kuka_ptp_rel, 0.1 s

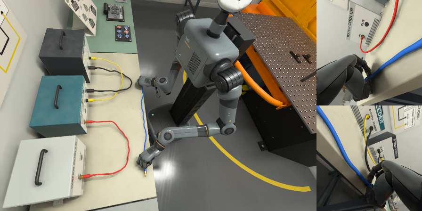R joints -24 12 -52 108 -71 -94 65, 321 -162 823, 2 -58 -82, 88 -38 29, 0, tips 17 30 107, 24 49 107, 6 44 69, -13 40 61. L joints -16 34 -19 105 -37 -47 46, 496 390 824, 26 53 -81, -95 0 -30, 0, tips 16 -35 107, 24 -53 109, 6 -44 67, -13 -40 59. Torso joints 701. Base. Camera 619 465 1719, -34 -39 -86, -90 39 18

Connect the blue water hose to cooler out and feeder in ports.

R: GRIP(0.1)
R: SET_thumb({thumb_x 0.9, thumb_y 1.2, thumb_z -0.5})
R: SET_middle({middle_x 0.0, middle_y 0.0, middle_z -1.0})
R: SET_ring({ring_x 0.0, ring_y 0.0, ring_z -1.0})
